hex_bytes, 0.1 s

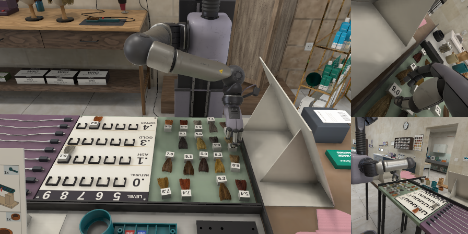R 194 526 621, -1 100 10, 0 10 -100, 31, tips 13 17 105, 20 61 105, 6 62 105, -9 34 55. Base. Camera 1433, 1 58 82, 100 -1 0

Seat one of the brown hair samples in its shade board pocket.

8008008008008008009DA800800800800800800800800800800800800800800800
